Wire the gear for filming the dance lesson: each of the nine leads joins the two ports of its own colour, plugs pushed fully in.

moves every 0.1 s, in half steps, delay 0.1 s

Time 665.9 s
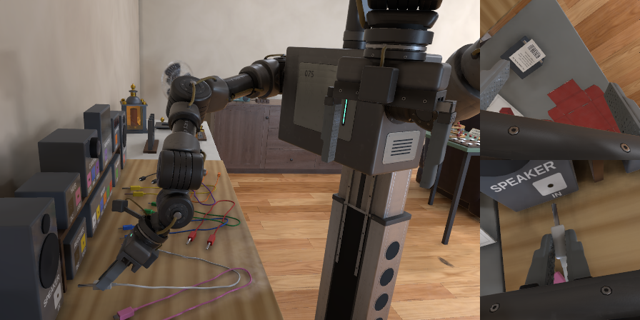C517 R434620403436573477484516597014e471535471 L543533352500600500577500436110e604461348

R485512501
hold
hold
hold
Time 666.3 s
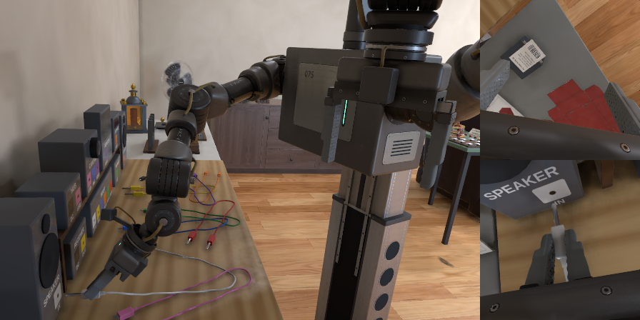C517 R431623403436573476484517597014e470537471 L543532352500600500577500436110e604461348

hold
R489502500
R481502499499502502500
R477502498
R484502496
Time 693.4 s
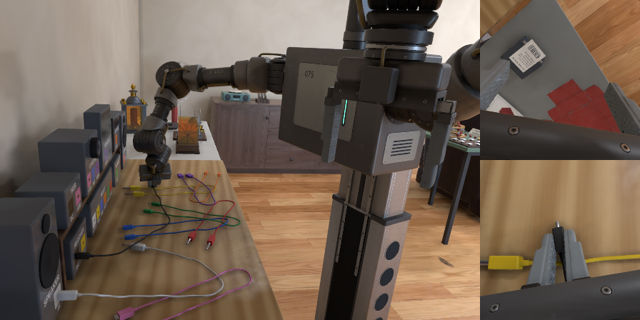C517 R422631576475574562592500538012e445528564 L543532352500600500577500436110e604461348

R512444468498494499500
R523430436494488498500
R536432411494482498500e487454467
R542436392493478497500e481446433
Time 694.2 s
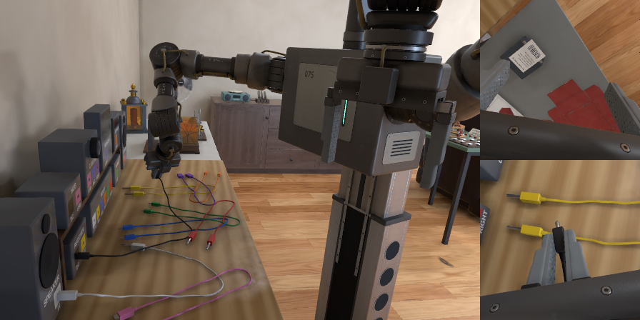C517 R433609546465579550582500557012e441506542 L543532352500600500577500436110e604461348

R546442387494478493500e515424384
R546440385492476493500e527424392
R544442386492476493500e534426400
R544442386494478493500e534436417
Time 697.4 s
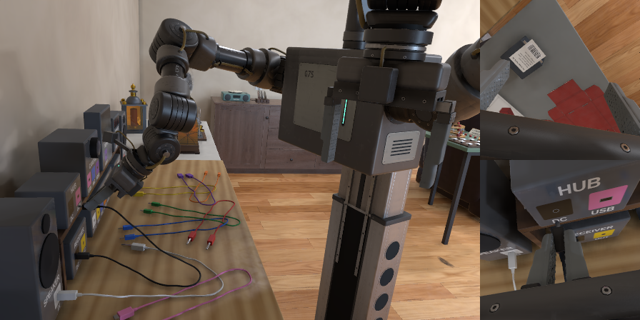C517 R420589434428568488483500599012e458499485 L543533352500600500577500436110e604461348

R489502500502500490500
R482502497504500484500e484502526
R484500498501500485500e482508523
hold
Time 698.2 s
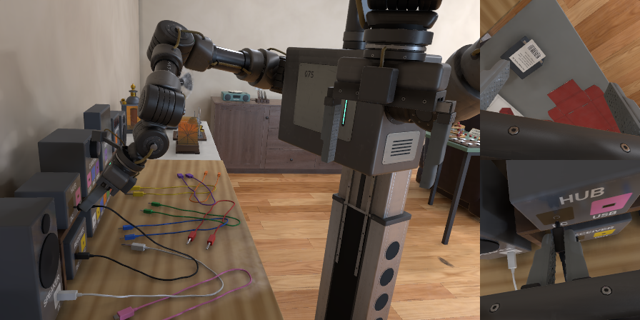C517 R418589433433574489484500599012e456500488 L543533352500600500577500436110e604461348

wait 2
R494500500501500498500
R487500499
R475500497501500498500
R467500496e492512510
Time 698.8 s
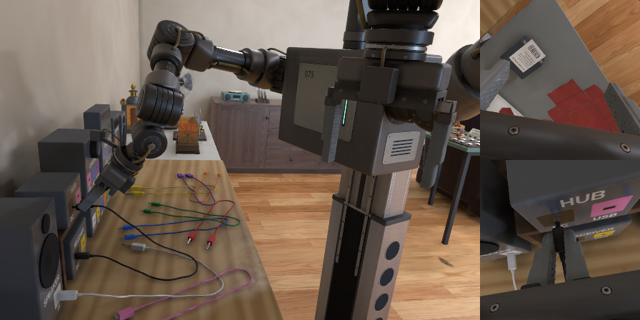C517 R416589433434574489484500599012e455500489 L543533352500600500577500436110e604461348

R455500494e487526512
R447504492499500502500
R453504493
R457504494
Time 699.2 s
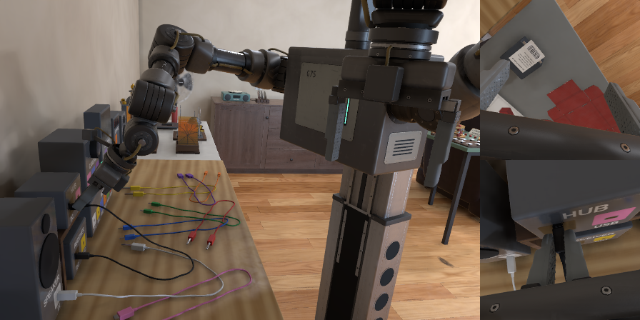C517 R414589433436576490483499599012e454503490 L545532353500600500577500436110e604461348

R474502496
R492502499
R500502500
R502502501
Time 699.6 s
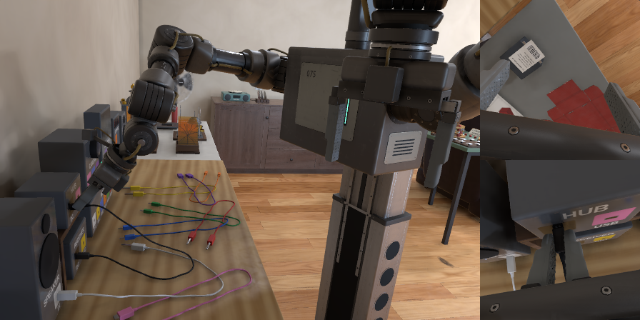C517 R414589433435575490483499599012e454503490 L543532352500600500577500436110e604461348

R502502501
R502502501
hold
hold
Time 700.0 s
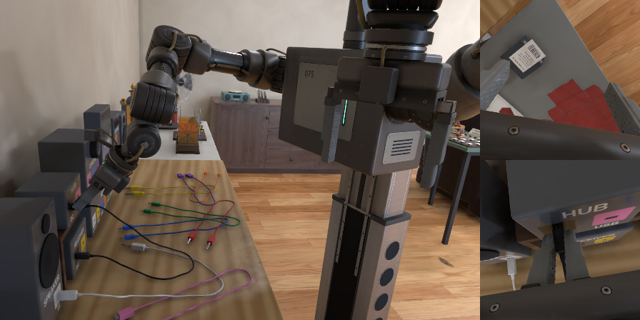C517 R414589433434574489483500599012e454503490 L543532352500600500577500436110e604461348

R502502501501500498511
hold
hold
hold
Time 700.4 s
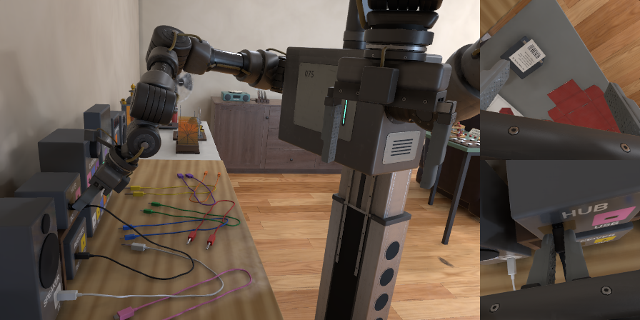C517 R414589433434575489483500599022e454503490 L543533352500600500577500436110e604461348

R506496500
R529480507
R555468519500502500500
R566472551502508494500e505452510
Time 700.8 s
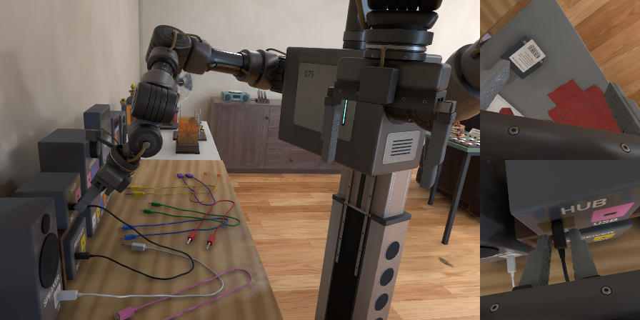C517 R418587434435575489484500599023e454500491 L543533352500600500577500436110e604461348

R559488587502516490512e499448525
R537504621502522484500e481460555
R513516638503524482500e475464572
R502522644502526479500e471470585
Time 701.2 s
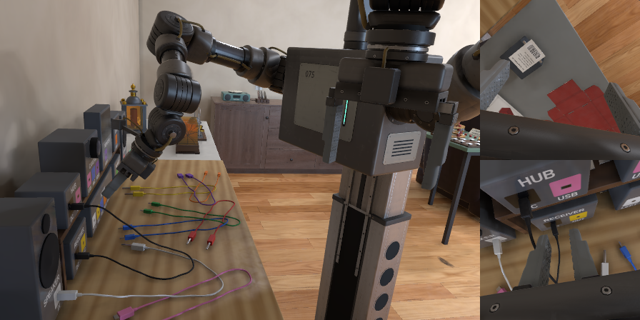C517 R428585451439579496494500600034e452492499 L544533352500600501577500436110e604461348

R501526646501526481500
R507526642499526480500
R509526643499526480500
R510526641499526480500
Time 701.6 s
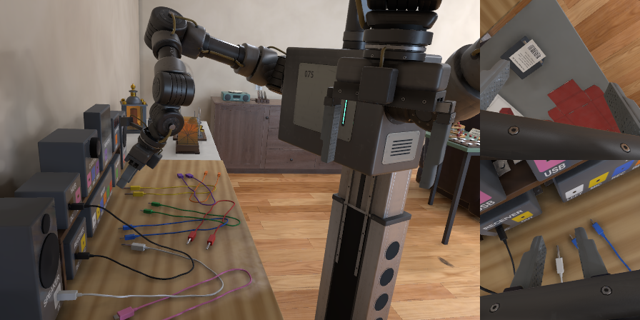C517 R428590475448585504508500600035e447490514 L543533352500600500577500436110e604461348

R511528639498524482500
R513528638498522484500
R516528637496522483500
R518528636496522483500
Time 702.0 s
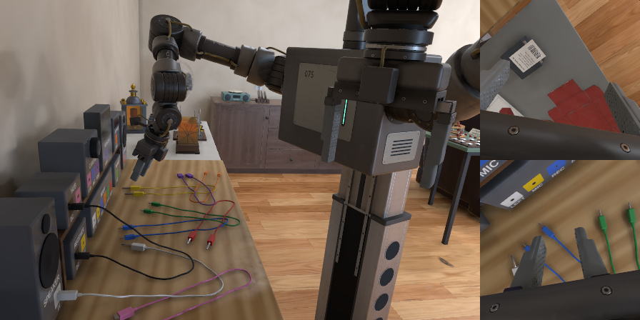C517 R430595505461592511526500597035e443495546 L543533352500600500577500436110e604461348

R522530637496524483500
R524530633495522485500
R528530633495522485500e553554664
R528528633493522484500e570562662
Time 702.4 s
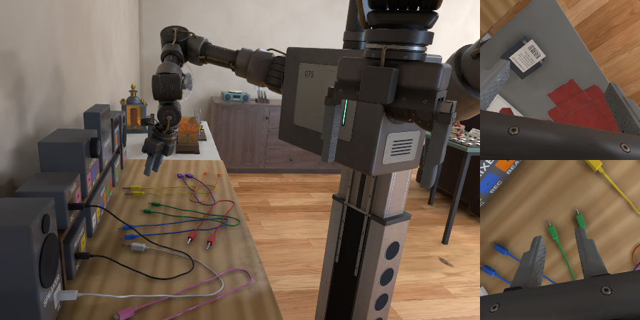C517 R434601531473596512540500592035e450502576 L543532352500600500577500436110e604461348

R532528634492522486500
R533530631492520486500
R536528630494520489500
R538530628494520489500
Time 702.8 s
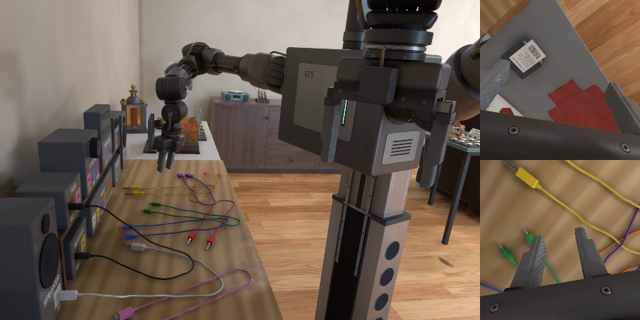C517 R440607557484598510552500585035e468513604 L543532352500600500577500436110e604461348

R543532628492520488500
R543532628492520488500e618538582 Le498500499
R543532628492520488500
R545532629494520489500
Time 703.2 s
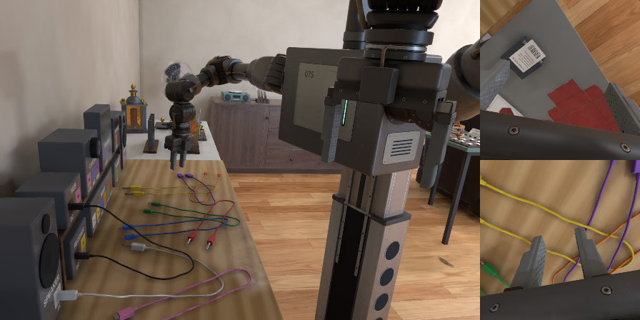C517 R448613581493600506563500578035e490521621 L543532352500600500577500436110e604461348

R543534617493518491500
R538534596494514493500
R531532574495512496500
R516520543
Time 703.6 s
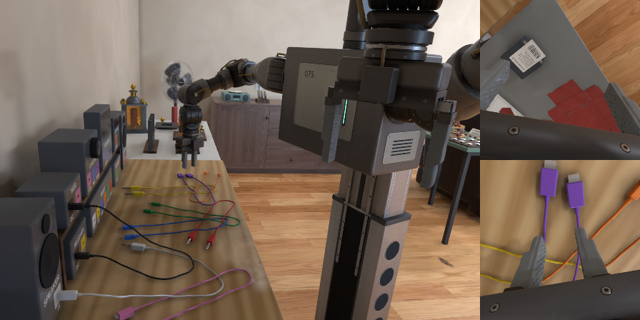C517 R455619601499600502571499571035e502522626 L543532352500600500577500436110e604461348

R506508517
R500500500500500500500
hold
hold
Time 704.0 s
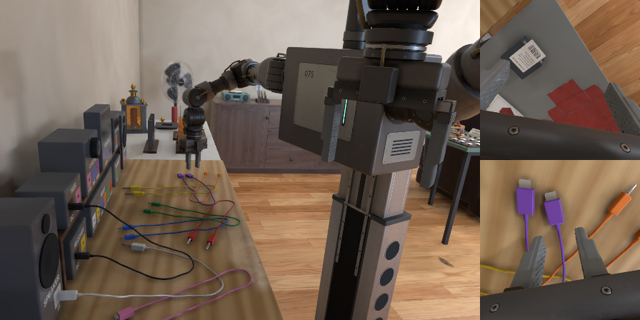C517 R458621606500600501573500569035e506522628 L543532352500600500577500436110e604461348

R495518502500502500500
R492534503500506500500
R492544505
R495542502500504500500
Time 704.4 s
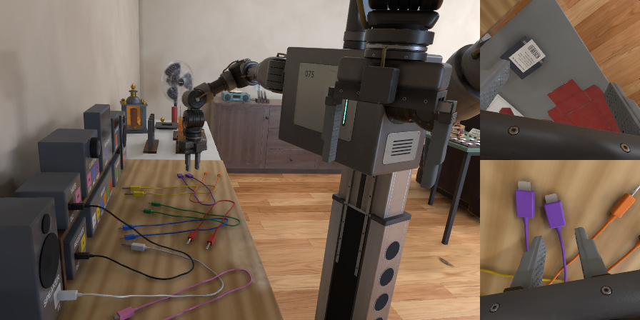C517 R457625607500600500574499567035e502522626 L543532352500600500577500436110e604461348

R497536501e472494489
R502526501e478492491
R502514501e485494494
R502506501
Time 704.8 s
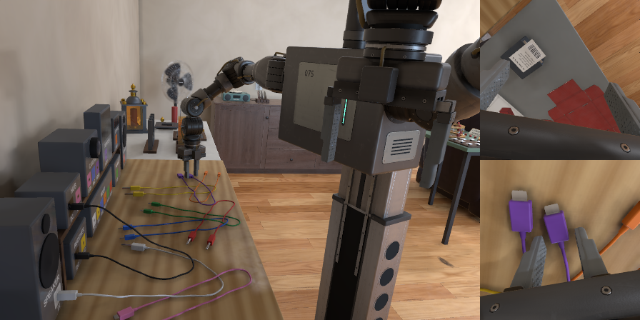C517 R456632607500600501575499566035e498521625 L543532352500600500577500436110e604461348

hold
R500500500500500500465
hold
hold
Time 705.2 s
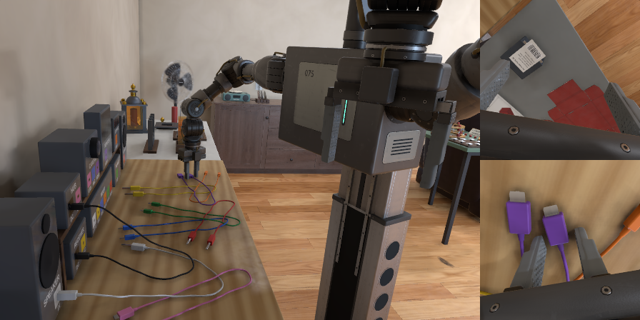C517 R456632607500600500575500566026e497521625 L543532352500600500577500436110e604461348

hold
hold
hold
R500474500498504499500
R500448504498510499500
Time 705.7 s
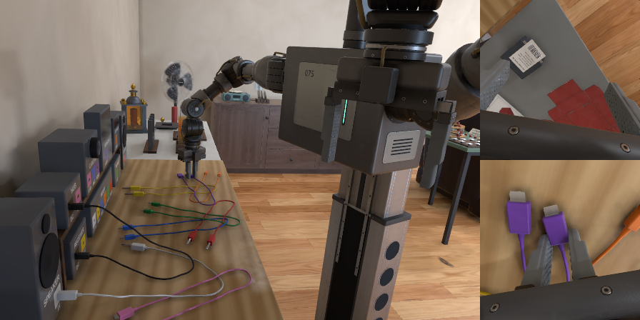C517 R456632607500600500575499566020e498521625 L543532352500600500577500436110e604461348

R499436525500532500500
R500442545500552500500
R506462539500566500500
R514486514500568500500
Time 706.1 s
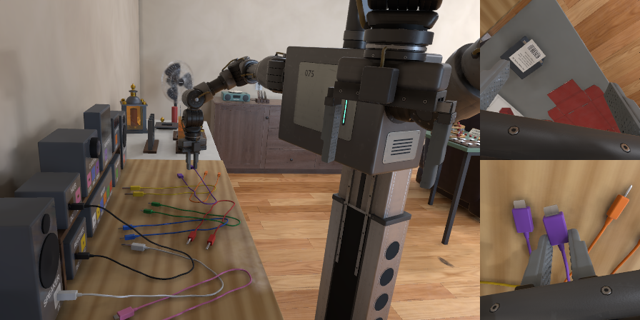C517 R456621612500600500589500546020e506520628 L543533352500600500577500436110e604461348

R517526496500568500500e504514501
R514556491501562498500e487518495
R507566494500546500500
R503556499500528500510
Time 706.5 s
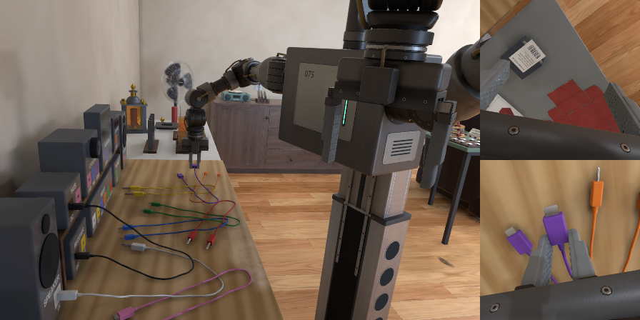C517 R459627612501600500600499505020e505522627 L543533352500600500577500436110e604461348

R502532501500514500509
R502512501
hold
R501492498
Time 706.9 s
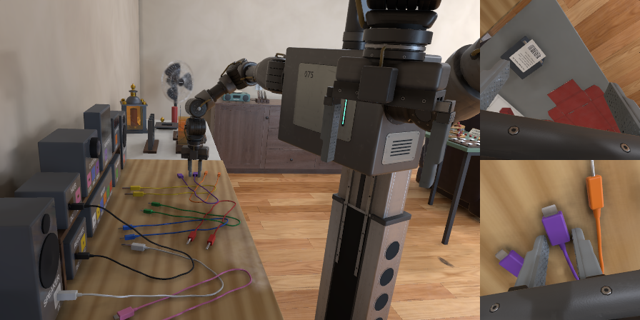C517 R459633612501600500600499495029e503522627 L543532352500600500577500436110e604461348

R499460491
R499428487
R500436489
R502468494
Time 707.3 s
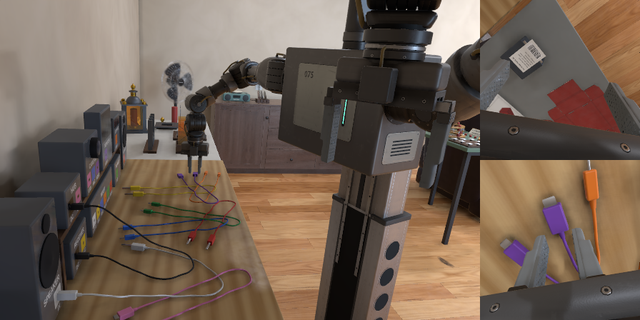C517 R459624611500600500600500495029e507521628 L543532352500600500577500436110e604461348

hold
hold
hold
R500500500
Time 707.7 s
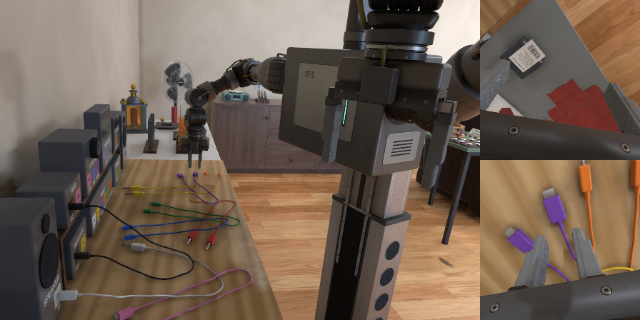C517 R459622610501600500600499495029e507521628 L543532352500600500577500436110e604461348

hold
R501498498
hold
R499500497
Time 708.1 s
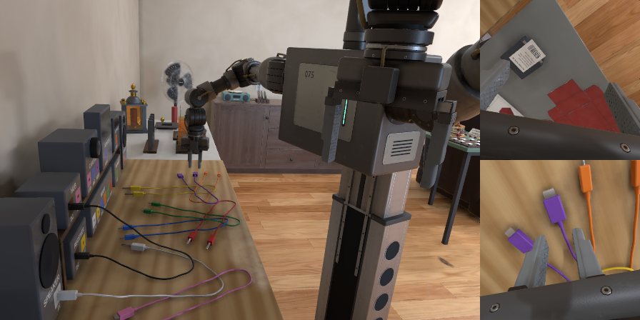C517 R459622610501600500600499495029e507521628 L543532352500600500577500436110e604461348

hold
hold
hold
R479478492504488501500
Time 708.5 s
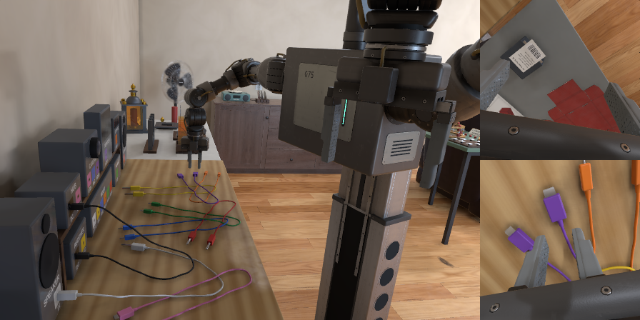C517 R459622610501600500600499495029e507521628 L543532352500600500577500436110e604461348

R453456484508472501500
R422450470515456501500
R403460458516444502500
R395474449518436505500
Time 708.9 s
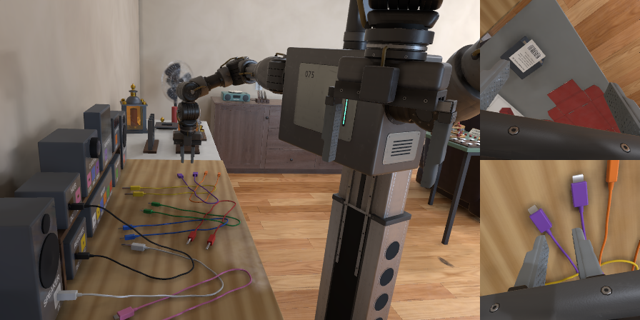C517 R446614605498600507598500521029e496519624 L543532352500600500577500436110e604461348

R401482447519434507500
R408488443518434509500
R416492440517436511500
R425498434514436514500
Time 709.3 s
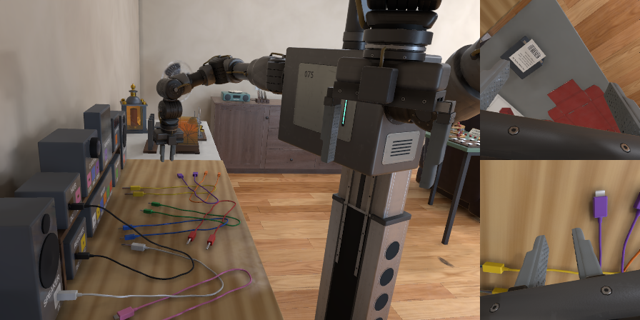C517 R430611596490598515582500557029e484519617 L543532352500600500577500436110e604461348

R430502430513436516500
R438506427512434518500
R445510425511436517500e466498476
R455518423508438518500
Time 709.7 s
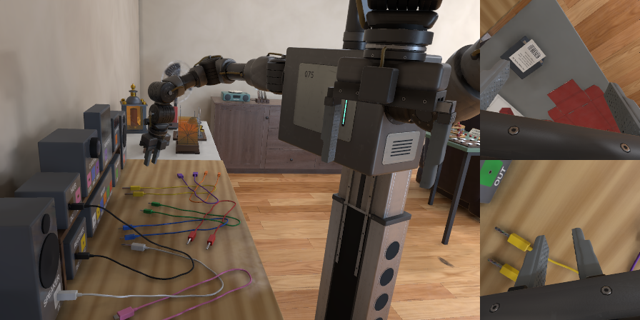C517 R416613580471594515546500589029e473520609 L543532352500600500577500436110e604461348

R461526423506440517500
R476540435503450514500
R484546453500462511500
R493534474499480508500
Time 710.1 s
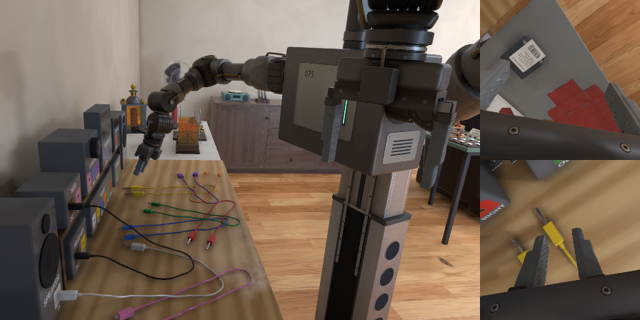C517 R410619567458591506513500599029e469521606 L543533352500600500577500436110e604461348

R499514491499492504500
hold
R502500501
hold
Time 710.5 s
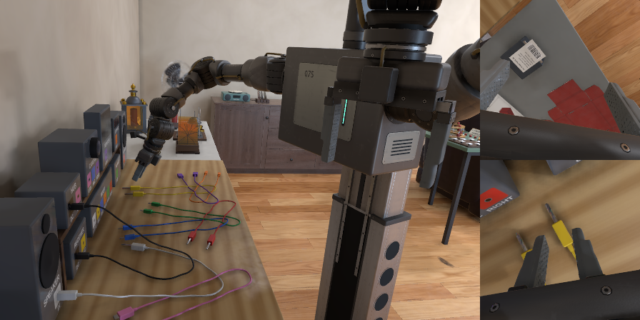C517 R409621566457590504510500600029e469522605 L543532352500600500577500436110e604461348

R497510501
R492524503500498500500
R490536505
R490542503
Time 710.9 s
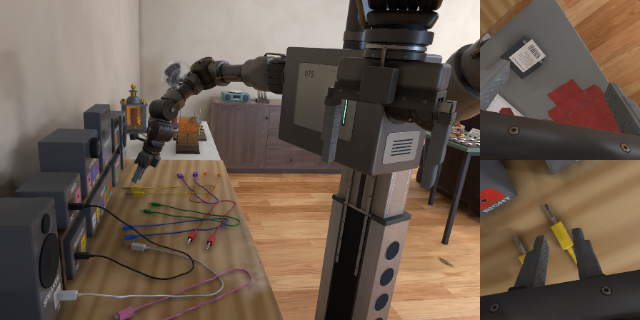C517 R408625566457590504509500600029e468524604 L543532352500600500577500436110e604461348

R496538500
R498532499
R501520498
hold
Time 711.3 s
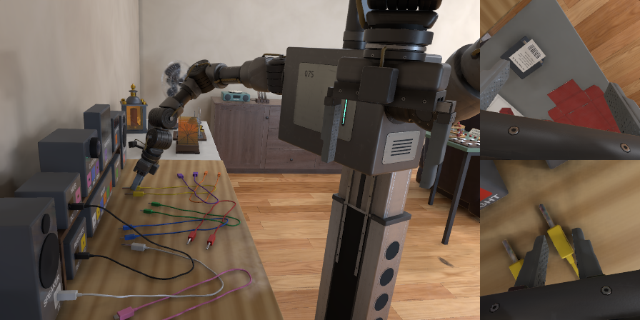C517 R407631566457590504509500600029e466526602 L543532352500600500577500436110e604461348

hold
hold
R500500500502500501471
hold
R500500500
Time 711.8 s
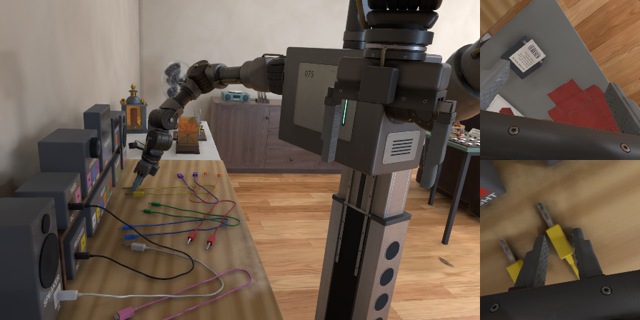C517 R407632566456590504509500600018e466526601 L543532352500600500577500436110e604461348

hold
hold
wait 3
R499500502
hold
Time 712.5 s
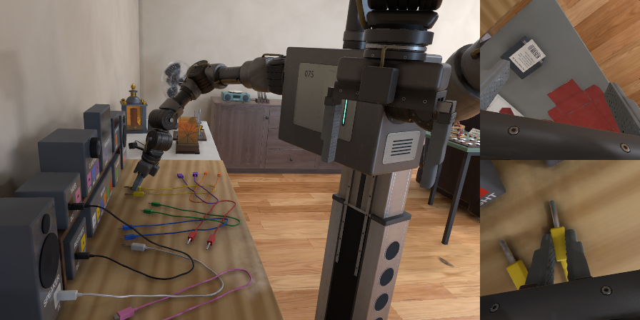C517 R407632566456590504509500600014e466526601 L543532352500600500577500436110e604461348

hold
hold
R504476501498498499500
R510452506498500499500
R519438529498508499500
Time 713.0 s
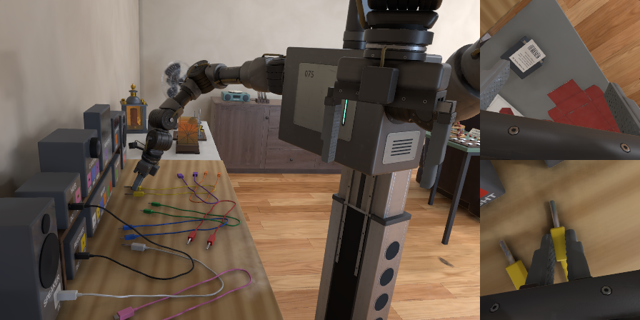C517 R408631567456590504508500600014e466526602 L543533352500600500577500436110e604461348

R528442556500518500500
R534452579500530500500
R536460591500540500500
R537468594500544500500
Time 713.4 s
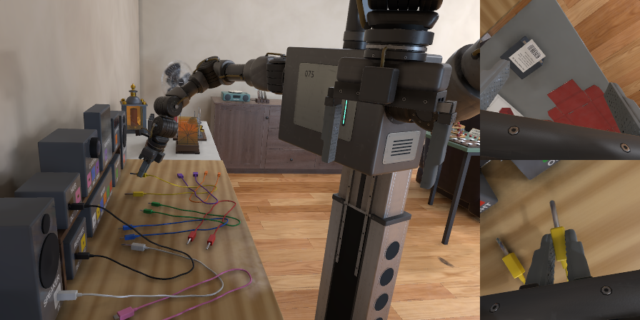C517 R413619578457590509522501597014e478521613 L543532352500600500577500436110e604461348

R535474593500544500500
R539478594502544501500
R541482593503544499500
R545488595501544498500
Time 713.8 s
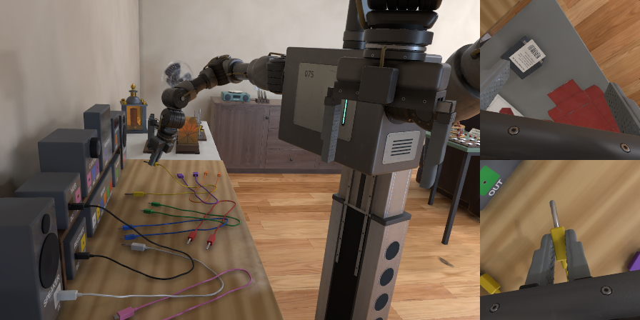C517 R420613596462590521550501587014e487519619 L543532352500600500577500436110e604461348

R548494593500546500500e545500522
R552502593500546500500e544504524
R553506589500544500500
R558514589501544498500
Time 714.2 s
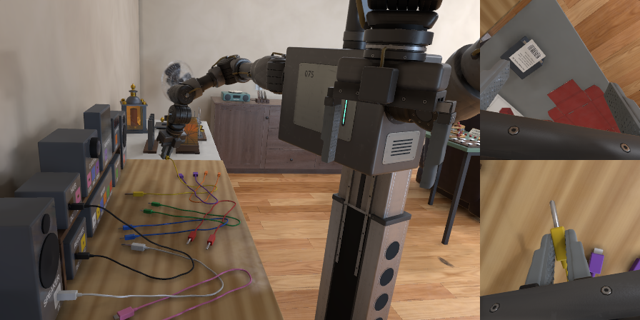C517 R430613614470590532573501568014e495519624 L543532352500600500577500436110e604461348

R557518586501544498500
R556528584501544498500
R553536578500544500500
R543554561502538501500
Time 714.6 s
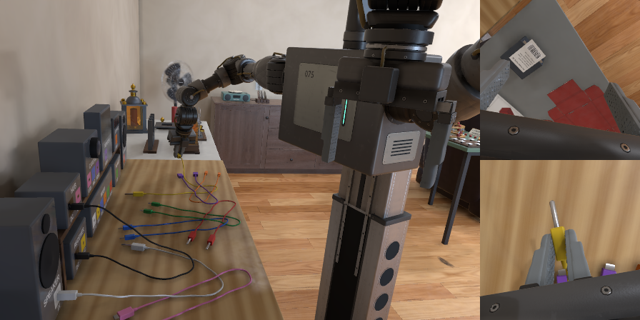C517 R441617631481590539590500543014e499518625 L543532352500600500577500436110e604461348

R531566542502530501500
R514568520500518500500
R504554506500508500510
R501532498500500500509
